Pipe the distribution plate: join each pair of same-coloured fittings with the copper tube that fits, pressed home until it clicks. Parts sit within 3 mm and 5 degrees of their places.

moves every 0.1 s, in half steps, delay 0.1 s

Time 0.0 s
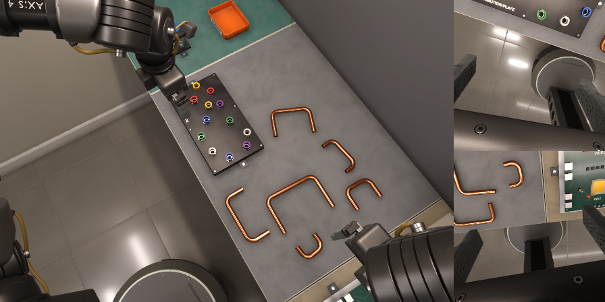C570 R557650250500600500559500419110e546575189 L466656338500600500559500419110e407573324

hold
B502500504
B506500515
B511500531
L499502504 B516501546
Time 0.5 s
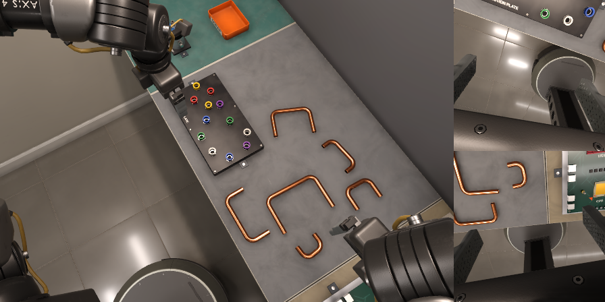C570 R556650254500600500561500421110e547575191 L463656340500600500562500421110e405572324

R497502507 B520501557
L495502506 B523501564
R498500503 L496502502 B524502568
B526502572
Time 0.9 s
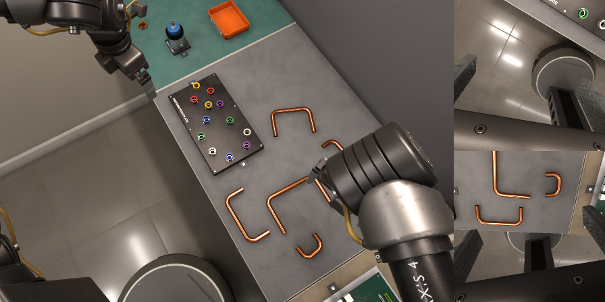C570 R548650283500600500574500433110e550575216 L441656350500600500575500433110e389573323

B525502568
B523501563
B519501553
B515501543
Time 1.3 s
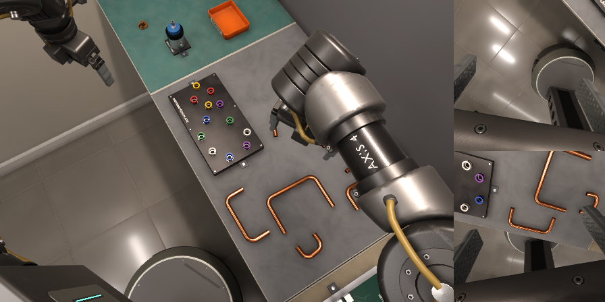C570 R533650312500600500586500450110e548575248 L415656356500600500586500450110e368573319

B510501531
L504496495 B505500515
R505498494 L505496497
hold
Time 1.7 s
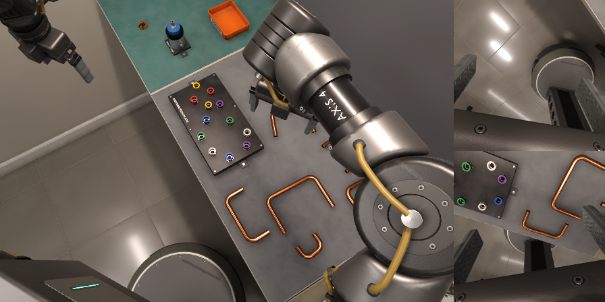C570 R526650322500600500590500457110e545575262 L404656356500600500590500457110e359573315

hold
hold
hold
hold
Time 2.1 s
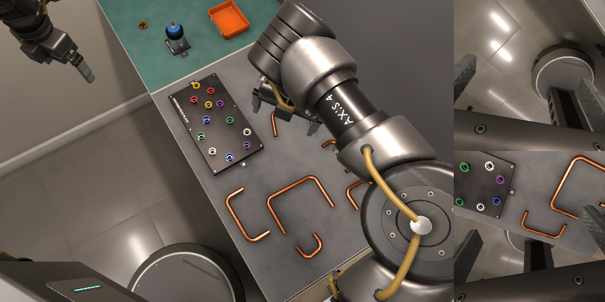C570 R527650321500600500590500456110e546575261 L405656356500600500590500456110e359572315

hold
hold
hold
L497500498
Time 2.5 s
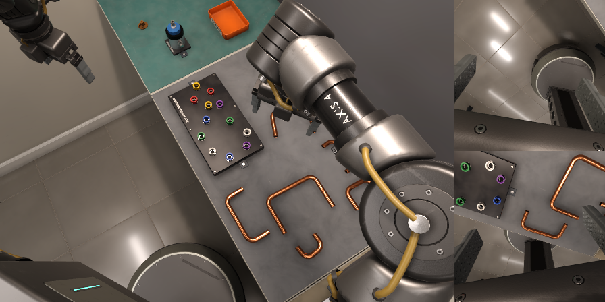C570 R527650321500600500590500456110e546575261 L405656356500600500590500457110e359572315

L490500497498502499500
L483498492495502496500
L477496487494504495500
L470496483492506494500
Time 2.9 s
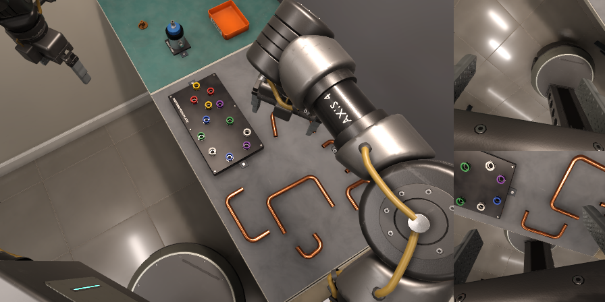C570 R527650321500600500590500456110e546575261 L403656355502600498590498456110e357573315

L463498478490508490500
L458498472488510486500
L455500467487512484500e446516472
L456502459485514480500e443520469
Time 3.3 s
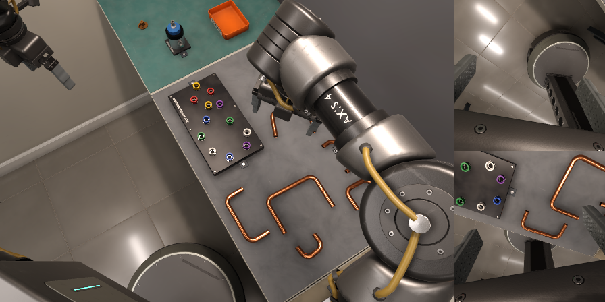C570 R527650321500600500590500456110e546575261 L395655350509599490586487450110e348576311

L459504455484516475500e435530469
L464506448485518470500e431540468
L468510444485522465500e431550465
L476512437484526459500e432560466
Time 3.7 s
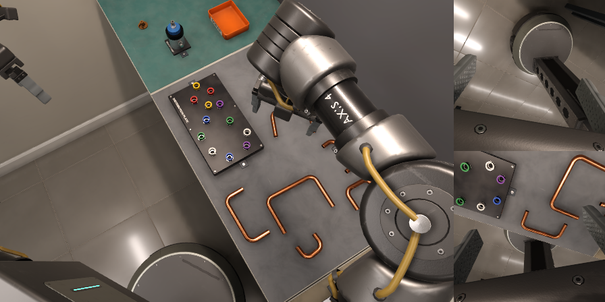C570 R527650321500600500590500456110e546575261 L387656340526594478575466443110e335582304

L486512435485528452500e435572469
L498512432487530446500e440580470
L509512431489534440500
L519508431494536434500
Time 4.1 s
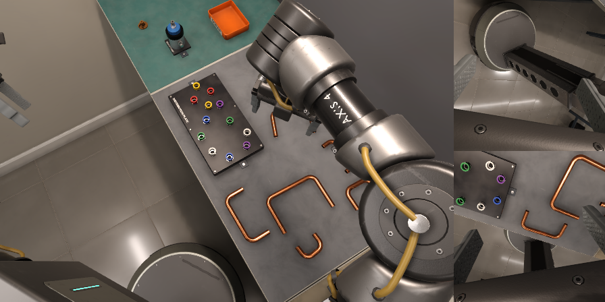C570 R527650321500600500590500456110e546575261 L384659326551577461543438435110e320597297

L528506436495534429500e466614485
L535508453494524434500e478614493
L537514476490510451500e493604499
L541522500485500470500e505590509
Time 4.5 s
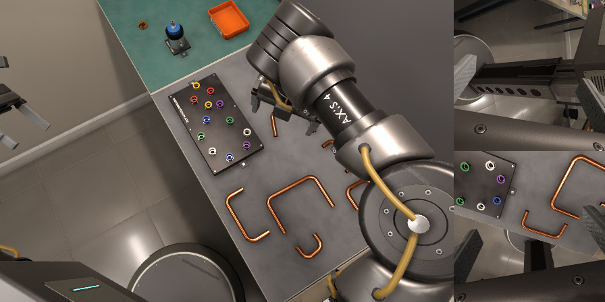C570 R526650321500600500590500456110e546575261 L390661315571545446496426433110e313620294

Re500500500 L546528513482494483500e515580517
L554526522482492491500e526578528
L562526524479494494500e535566536
L572528522480498497500e545566543
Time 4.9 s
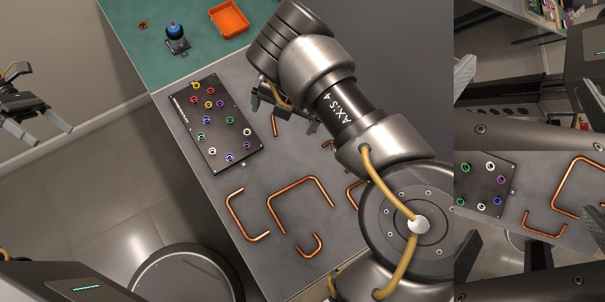C570 R527650321500600500590500456110e545575261 L400666318578529444489419443110e316638297

L582518522481502498500e553554552
L587514519483504502500e559544557
L593508515485508506500e569532561
L597502511487510507500e574518567
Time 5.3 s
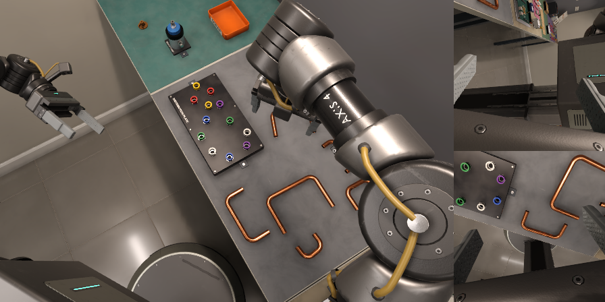C570 R527650321500600500590500456110e545575261 L418670322577521439488412455110e327650308

L599498507490512510500e578504565
L600496503493514515500e586492566
L599494497496514517500e587480564
L596496492501516518500e591468560
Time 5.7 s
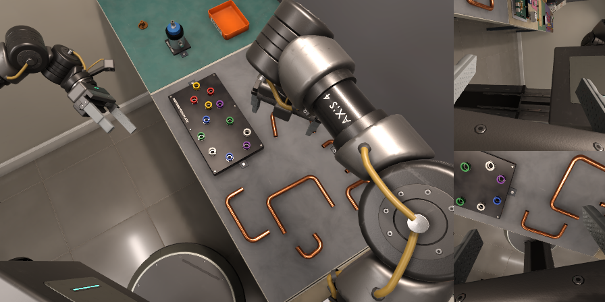C570 R527650321500600500590500456110e545575261 L438670323568522430492408462110e344651322

L590502487507518521500e596458556
L582508484510520523500e600446551
L575510483514520524500e599436546
L566512488517518527500e595428535
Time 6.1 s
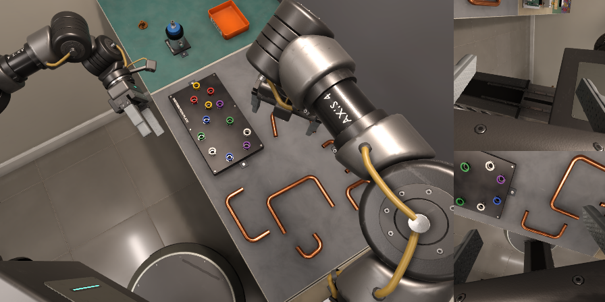C570 R527650321500600500590500456110e546575261 L457671321554535423500409459110e364643334

L555510495522514527500e590422526
L543510501524512527500e583416518
L532508508526510528500e579414510
L523508516529508528500e570412502
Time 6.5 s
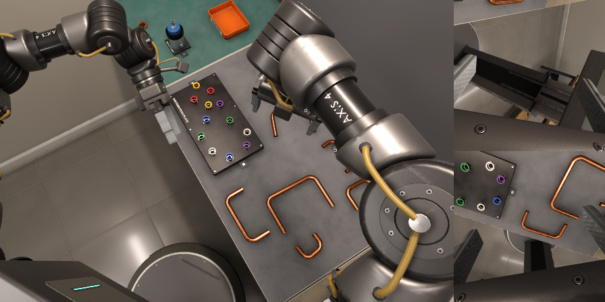C570 R527650321500600500590500456110e546575261 L468673320534558426514419443110e387622340

L517502524530506527500e563412494
L511498532530502527500e558416488
L505494535530500524500e555422482
L500490538531500522500e549422477
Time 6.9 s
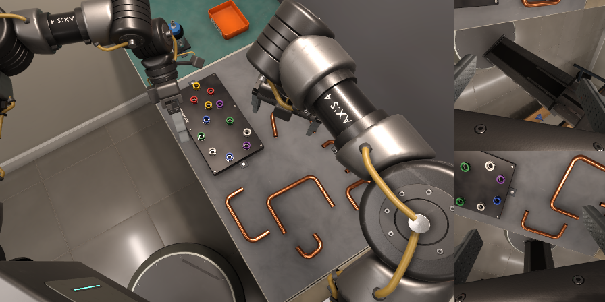C570 R527650321500600500590500456110e545575261 L471673325522575438525434429110e397609339

L496486540528498520500e543428475
L494484539526498518500e538436474
L493480538525498517500e533444475
L491480537523498513500e527452476
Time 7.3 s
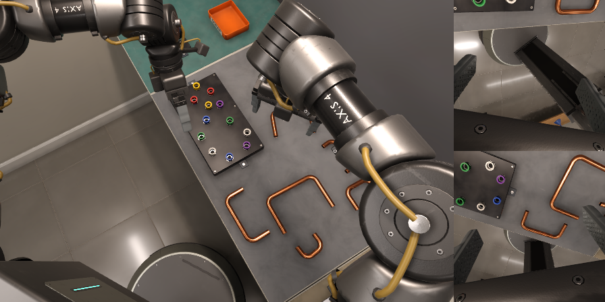C570 R527650321500600500590500456110e545575261 L470670334510589455534454418110e407594334

L491480534520496511500e520458478
L492482529517496511500e519464479
L493484522514498508500e517472482
L495488516511498506500e510480487
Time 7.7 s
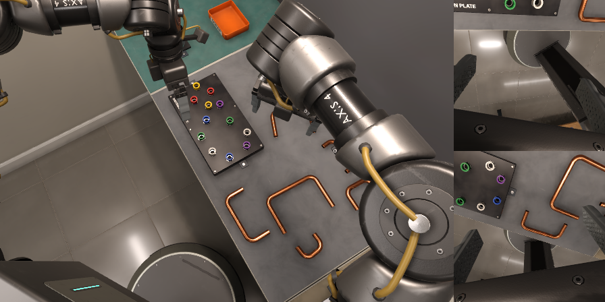C570 R527650321500600500590500456110e546575261 L468666341504594467539468414110e412585329

L497492510
L499496504503500502500
L499500502502500501500
hold
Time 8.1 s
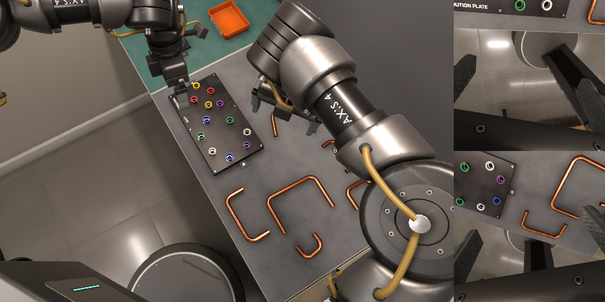C570 R527650321500600500590500456110e546575261 L468665343502596471541473413110e413582328

hold
hold
R514512498500488500460 L502500497498500499460
R530528498500472500460e518504494 L508502493498502499460
R551546497500452500460e530510491 L517504491496504499460
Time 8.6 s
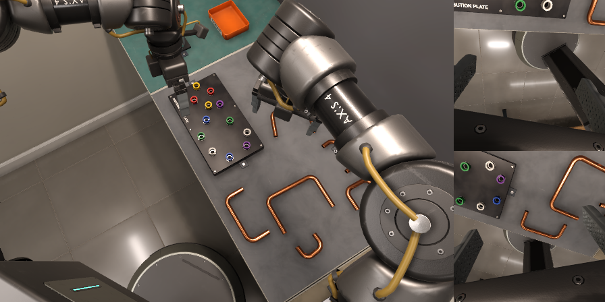C570 R527651321500600500591500459110e546575261 L468665342502596471541472413110e413582328

R565556496500436500460e539516490 L527508486491506498460
R571560495500426500460e537520492 L532510482490508497460
R567558497500422500462e535520492 L536510480487510494460
R559554496500420500500e537528496 L535508479485512493468
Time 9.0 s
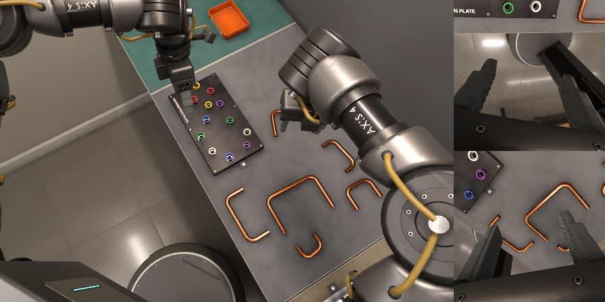C570 R540662320500600500600500500056e553578260 L472666340502594466537467413062e418584327

R559552496500418500500e542540498 L535510479485512493500
R558552498500420500500e540544498 L535510479485512493500
R558552498500420500500e535542497 L536510477482512493500
R557550497500420500500e534542496 L535508479483510492500
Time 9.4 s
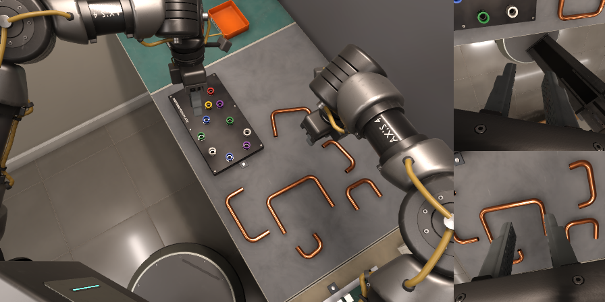C570 R552673320500600500583500555033e561586259 L480668336503590456527457414030e425588327

R557550497501418498500e531540497 L535508479483510492500
R557550497501418498500e531542497 L532510479483510492500
R557550497501418498500e530548498 L535510479485512490500
R559552496500418500500e527550498 L535510479486510492500
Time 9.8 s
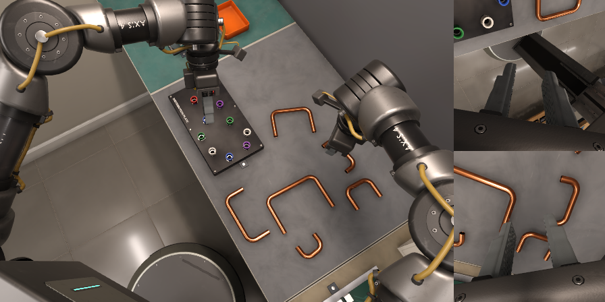C570 R564684319500600500539500592033e567595259 L487670331504583445518445418030e433593326

R562554496500418500500e521546499 L533508481488508493500
R562554496500420500500e520552501 L529508482489508494500
R562556496501422498500e517554501 L525506484489506494500
R561554497501432498500e510548503 L522504489492504494500
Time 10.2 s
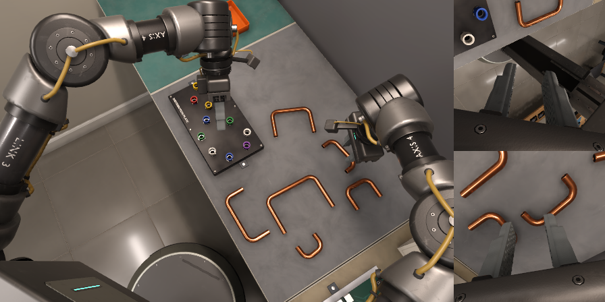C570 R577695318500600500482500598033e572605259 L494672327504577437509437423030e440598324

R557550497500442500500e507546503 L516504492495502496500
R540536498500458500500e505538504 L509502495497502498500
R527524498501474498500 L505502497
R513510500501488498500 L502502497
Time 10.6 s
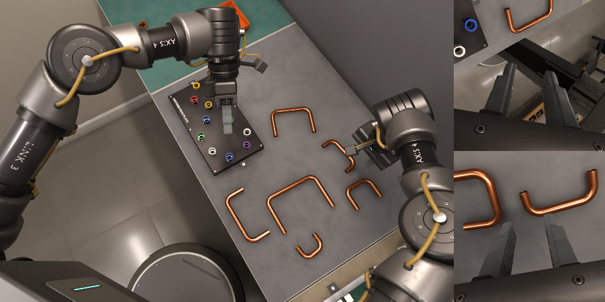C570 R589706317500600500442500581033e574616260 L498673325505574433505433426030e444601323

hold
hold
hold
hold
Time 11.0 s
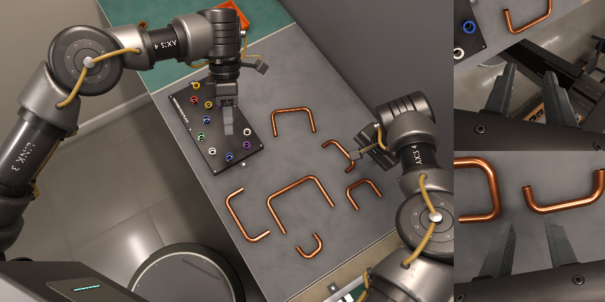C570 R590707317500600500439500579033e574616260 L498673325505574433505433426030e444601323

R495506496
R492516494
R486532492
R483546489
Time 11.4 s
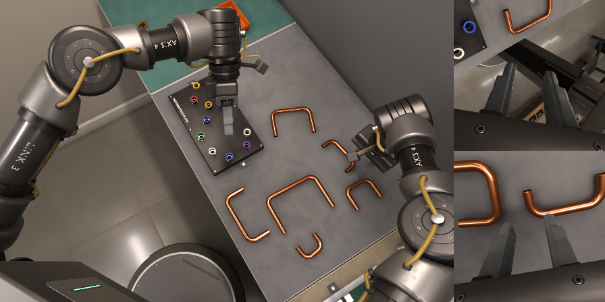C570 R589709317500600500439500579033e574617260 L498673325505574433505433426030e444601323

R486556492
R494556495
R497552498
R498542499500500500468
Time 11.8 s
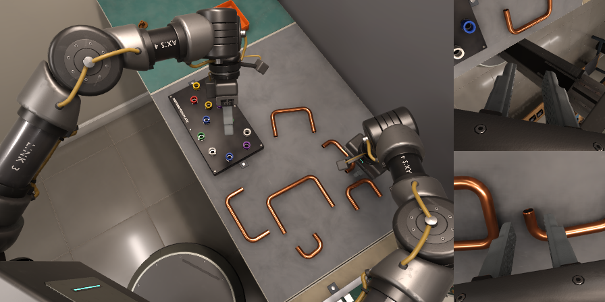C570 R587720315500600500439500579033e575623259 L498673325505574433505433426030e444601323

R500526500
R500512500
hold
R500500500
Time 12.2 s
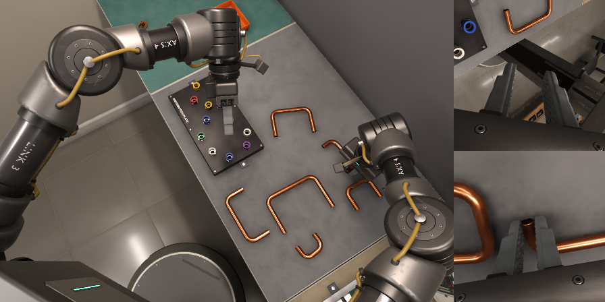C570 R586725315500600500439500579014e575628260 L498673325505574433505433426030e444601323

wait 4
R500484500 L503498500500498500500
R497466500502498501500 L508498496500496500500
R480442499511482506500 L515498494500492500500
R458430498521462509500 L522498489500490500500
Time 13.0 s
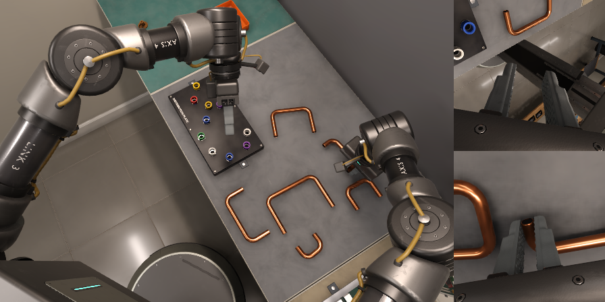C570 R586721315500600501438499578013e578623257 L499673325506574433507433426030e443602323

R440432498530448511500 L528496487502484501500
R426442497535442510500 L532494485502480501500
R420454498538440507500 L534496486501478498500
R419458499540438504500 L533500488501478498500
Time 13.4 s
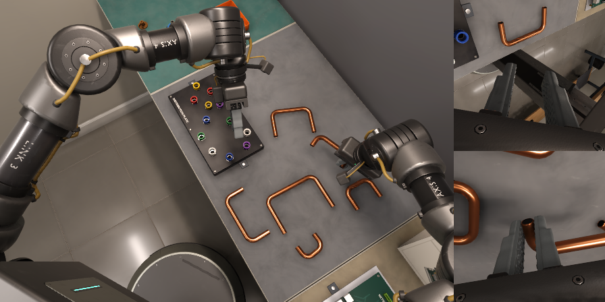C570 R573708315490597520414481548013e589614243 L505672322514575435516434427030e442604325

R419464499543440501500 L531504487500478500500
R422464499545442498500 L530506485500480500500
R421466496546444493500 L528508481498480499500
R420466495549446490500 L525512482498480499500
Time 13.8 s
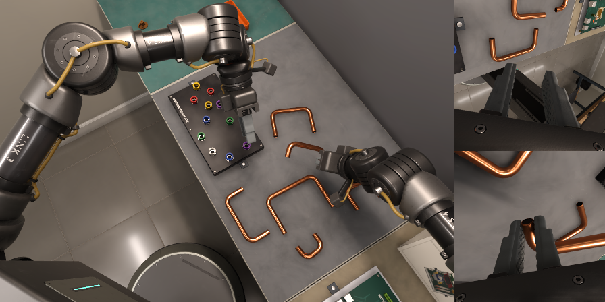C570 R559701315479589539404474507013e594614234 L511673320522575438526434429030e439608327

R417466495547450489500 L518514484498482499500
R421466496546456488500 L513514487500486500500
R430470495537466489500 L512512489500490500500
R443474495530476491500 L509510492498492499500
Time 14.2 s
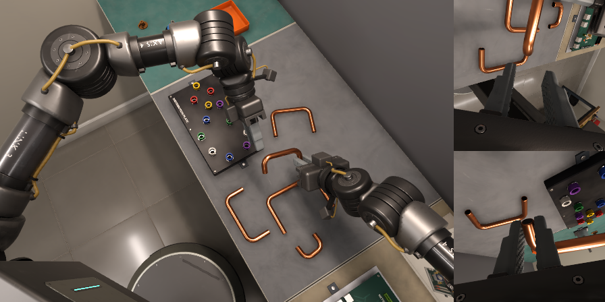C570 R542694314468575558407487465013e598617227 L515676316530575441534434434030e435615331

R460480496521484493500 L505508494
R474490497511490496500 L501506496
R486494499504494498500
hold
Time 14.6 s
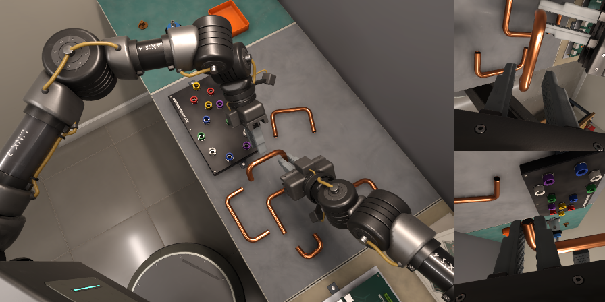C570 R533690313464567565412499452013e599620226 L517678315533574441536433435030e434617332

R500500500
hold
hold
L506514489
L512526479
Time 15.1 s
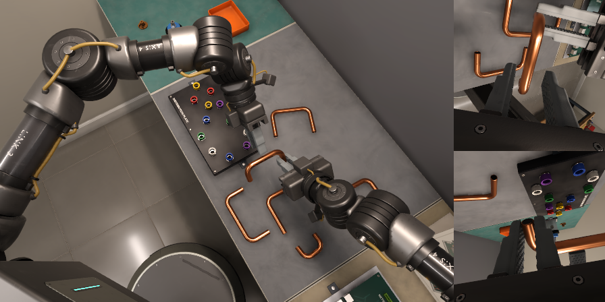C570 R532690313463567565413500451013e599620226 L517678315533574441536433435030e434618332

L513528474
L512522479
L507516485502498501500
L503510493502498501470
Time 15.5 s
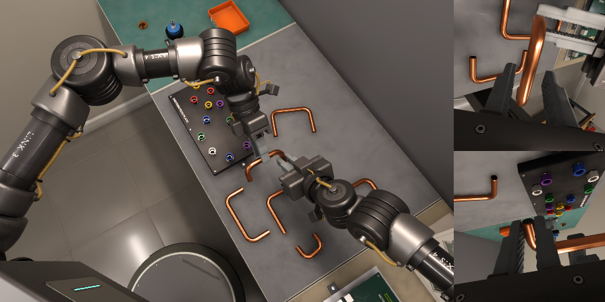C570 R532690313463567564413500451013e599620226 L519683310533574441536433435030e436622331

L501504498
hold
hold
hold
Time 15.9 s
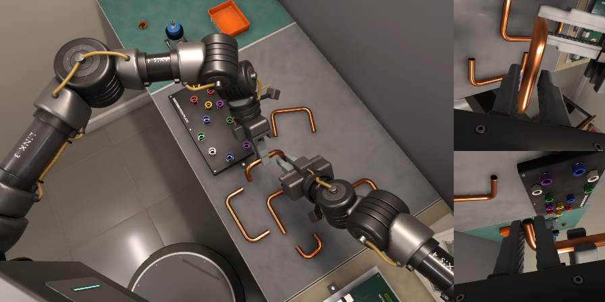C570 R532690313463567564413500451013e599620226 L520684309533575442537434435014e436623331

hold
R500498500500500500513
hold
R500500500
hold
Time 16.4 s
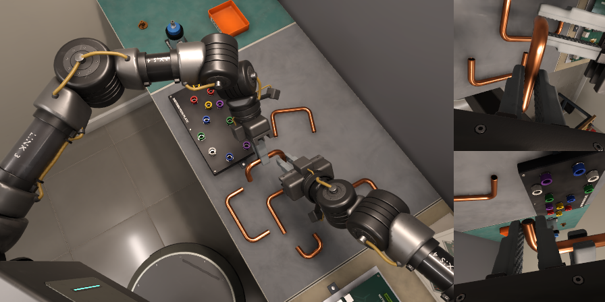C570 R532690313463567564413500451022e599619226 L520684309533575442537434435013e436623331

R500498497
R505490491
R513480477498500499500 L496500502
R526478452489500491500 L485504516506500502500
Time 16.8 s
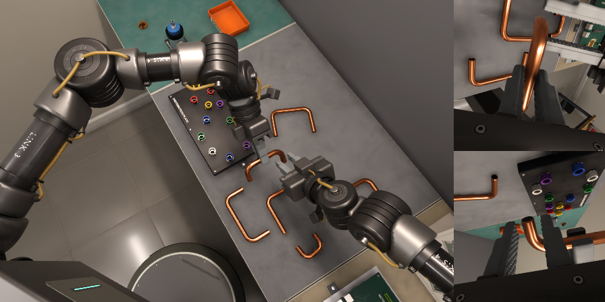C570 R533689312463567564413500451026e599619225 L520685309533575442537434435013e436623331

R537486428475496483506e502440471 L469510532512500507500
R546510417463494476500e493430487 L447516557524500514500
R547534415457494471500 L430524578535500520500
R547552415451494468500 L422528588541498525500e484448500
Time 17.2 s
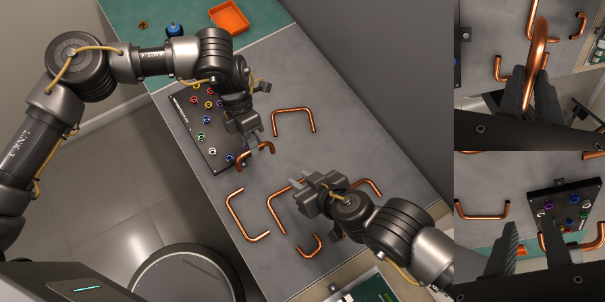C570 R541688297472582550414502449032e600609220 L512687318527583452541445428013e434619332

R546556419451494468500 L423528590544498525500
R546556424453494470500 L424532588546500526500
R542552428457494473500e478504549 L429538582544500525500
R534544438463494478500e486516540 L438548571538498523500
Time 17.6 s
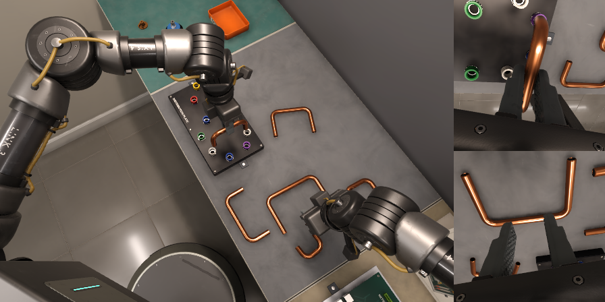C570 R551699281489598519417502444032e595602227 L496694336511597481549478416013e431611332

R528538448473494483500e488514531 L453556555532498518500
R520526465483496489500 L475550528520500511500
R513516477489498494500 L490538510509500505500
R504508488494500498500 L499518502503500502500
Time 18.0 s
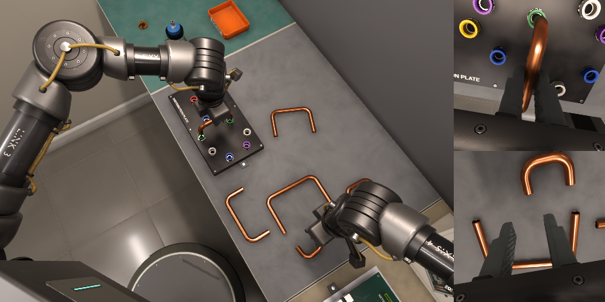C570 R556706271499600502419500441032e593605233 L488704346501600499551499414013e431612332

L500506500
hold
hold
R502506497 L500502497
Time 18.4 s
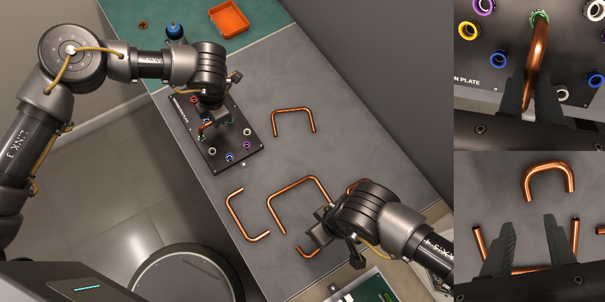C570 R556707270500600500419500441032e593605233 L488706346500600500551500414013e432614332

R505516494e511526493 L500506497
R508532486e517544488 L498508499
R511548483 L500508500
R509556489 L500508500
